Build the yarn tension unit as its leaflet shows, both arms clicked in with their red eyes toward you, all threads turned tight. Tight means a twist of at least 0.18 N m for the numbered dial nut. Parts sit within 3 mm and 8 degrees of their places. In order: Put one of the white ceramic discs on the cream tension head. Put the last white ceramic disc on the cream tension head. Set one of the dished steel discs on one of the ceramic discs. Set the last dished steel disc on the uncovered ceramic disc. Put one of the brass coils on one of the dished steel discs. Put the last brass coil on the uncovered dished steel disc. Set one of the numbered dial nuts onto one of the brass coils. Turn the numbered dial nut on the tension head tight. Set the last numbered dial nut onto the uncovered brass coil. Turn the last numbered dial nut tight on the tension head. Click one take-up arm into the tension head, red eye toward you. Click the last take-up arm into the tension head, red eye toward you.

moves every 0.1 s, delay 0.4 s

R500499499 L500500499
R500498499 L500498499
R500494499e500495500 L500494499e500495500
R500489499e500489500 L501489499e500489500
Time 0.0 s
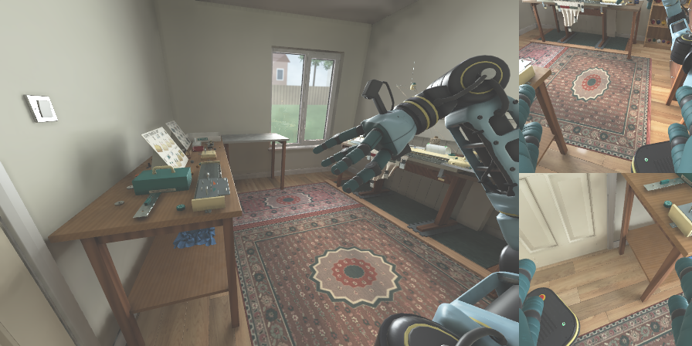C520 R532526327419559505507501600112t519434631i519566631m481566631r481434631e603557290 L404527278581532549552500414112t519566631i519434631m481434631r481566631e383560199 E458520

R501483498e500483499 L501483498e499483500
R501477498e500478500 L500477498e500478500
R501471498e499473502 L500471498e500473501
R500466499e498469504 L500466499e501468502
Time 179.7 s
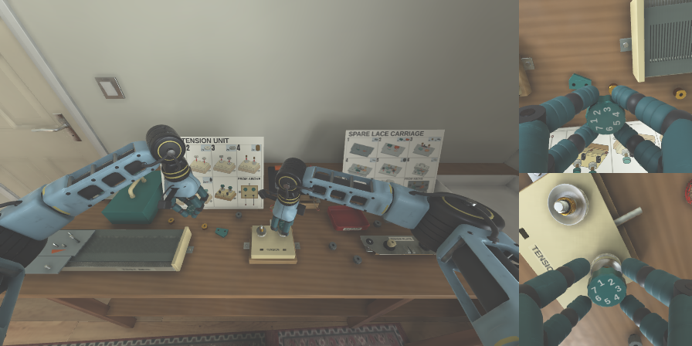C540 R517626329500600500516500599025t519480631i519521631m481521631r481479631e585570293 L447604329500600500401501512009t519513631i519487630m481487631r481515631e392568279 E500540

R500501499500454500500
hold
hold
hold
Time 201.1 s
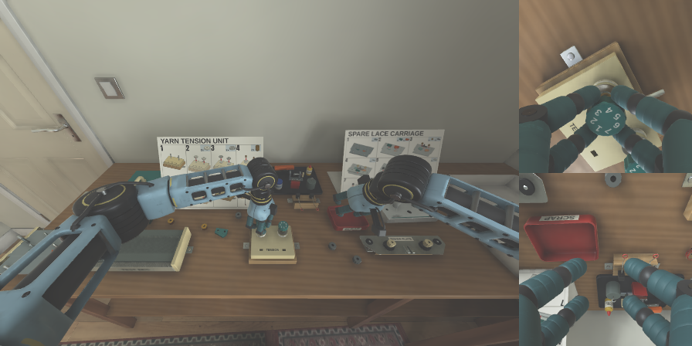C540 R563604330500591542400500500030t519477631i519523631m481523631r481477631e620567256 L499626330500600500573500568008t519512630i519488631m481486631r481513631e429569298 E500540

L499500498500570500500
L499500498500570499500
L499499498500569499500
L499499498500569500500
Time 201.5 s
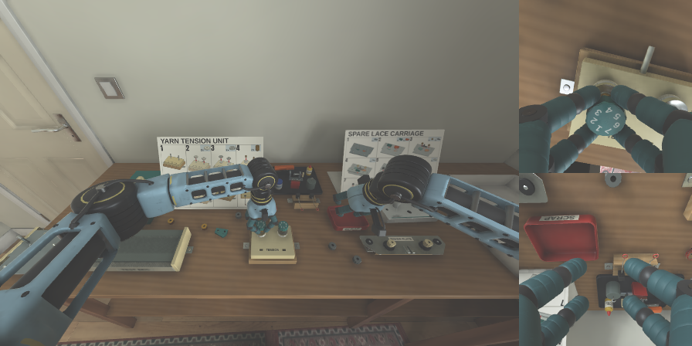C540 R563605330500591542400500500030t519477631i519523631m481523631r481477631e619567256 L498627330499600500600501502008t519512630i519488631m481486631r481513631e429567298 E500540

L499499498500569500500
L499499498500569500500
L499499498500569500500
L499499499500570500500
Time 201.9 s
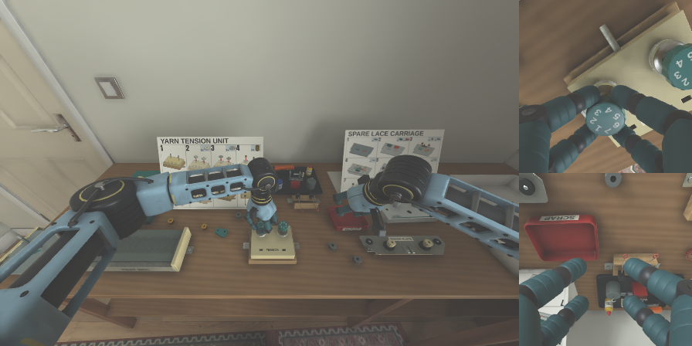C540 R563604330500591542400500500030t519477631i519523631m481523631r481477631e619567256 L499627330500600500561500421008t519512630i519488631m481486631r481513631e429566298 E500540

L499499499500570500500
L499499499500569499500
L499499499500565499500
L499499499500546500500
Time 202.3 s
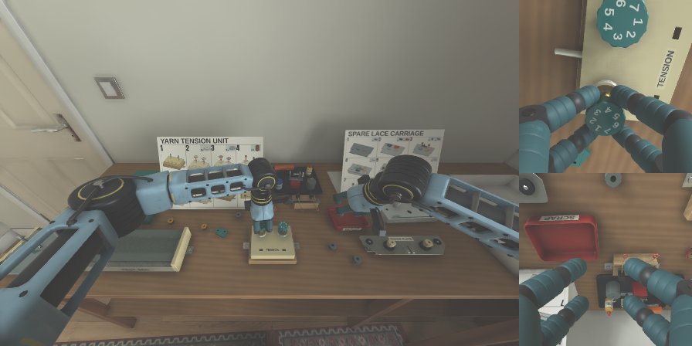C540 R563604330500591542400500500030t519477631i519523631m481523631r481477631e619567256 L499627330499600500483500401008t519512630i519487631m481486631r481513631e429565298 E500540

L499499499500525500500
hold
hold
hold
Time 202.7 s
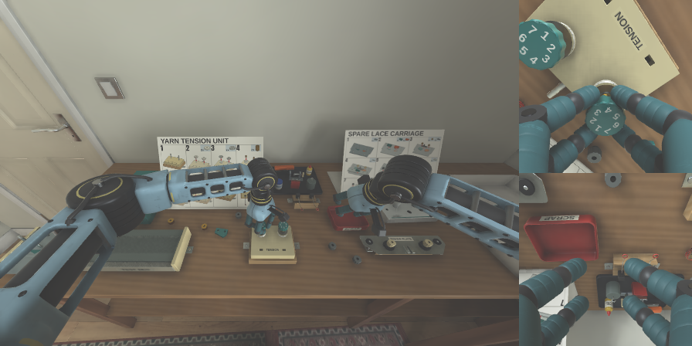C540 R563604330500591542400500500030t519477631i519523631m481523631r481477631e619567256 L499627330500600500420500440008t519512630i519488631m481486631r481513631e429564298 E500540

L499499499500498500500r500493497
L499499499500494500500t499500500i500504498m500504498r500496498
L499499499500476500500t499505501i500497500m500498500r500503500
L499499499500456500500t499508501i500492500m500494500r500507500
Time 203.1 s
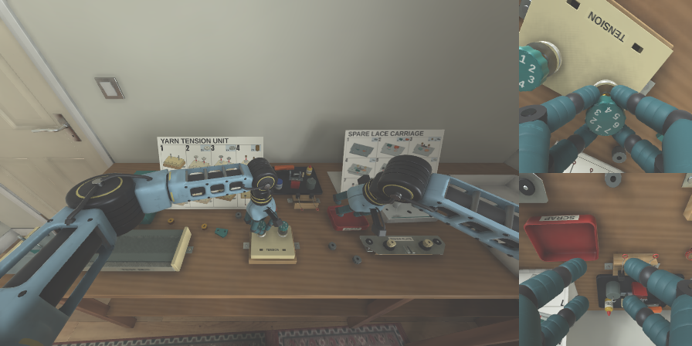C540 R563604330500591542400500500030t519477631i519523631m481523631r481477631e619567256 L499627330500600500416500446008t519512630i519488631m481486631r481513631e429564298 E500540

L499499498500440500500t500507500i500492500m500494500r500508500
L499500498500433500500t500505500i500493500r500507500
L499501499500431500500t500502500i500497500r500503500
L499501499500431500500
